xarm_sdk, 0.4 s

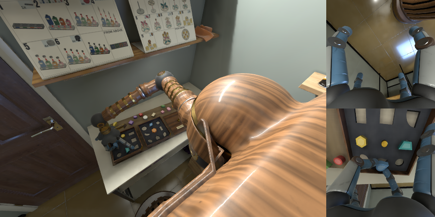R 603 -103 64, 0 0 -100, -50 86 0, 26, tips 0 -23 179, 139 0 164, 0 23 179, -141 0 162. L 89 614 264, 0 0 -100, 0 -100 0, 195, tips 0 110 179, 110 0 179, 0 -110 179, -110 0 179. Base. Head -47 47. Camera 91 -57 855, 46 -50 -73, -73 -68 0
right.set_servo_cartesian([603.0, -103.4, 64.3, 180.0, -0.3, -149.8])
right.set_gripper_position(112)
right.move_thumb(0.0, -22.6, 178.8)
right.move_index(138.6, 0.0, 164.0)
right.move_middle(-0.3, 22.8, 178.6)
right.move_ring(-141.3, 0.1, 161.6)
left.set_servo_cartesian([89.0, 613.5, 263.9, 179.9, 0.1, 0.0])
left.set_gripper_position(850)
left.move_thumb(0.0, 109.8, 178.8)
left.move_index(109.9, 0.0, 178.8)
left.move_middle(0.0, -109.9, 178.8)
left.move_ring(-109.9, 0.0, 178.8)
base.move(0.0, 0.0, 0.0)
head.move(-46.9, 47.0)

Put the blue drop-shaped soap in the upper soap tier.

right.set_servo_cartesian([603.1, -103.4, 58.2, 179.9, -0.2, -149.9])
right.set_gripper_position(101)
right.move_thumb(0.0, -22.0, 178.1)
right.move_index(143.5, 0.0, 159.4)
right.move_middle(-0.3, 21.1, 178.2)
right.move_ring(-142.1, 0.1, 161.1)
left.set_servo_cartesian([88.9, 613.7, 263.7, 179.9, 0.2, 0.0])
head.move(-46.8, 47.0)
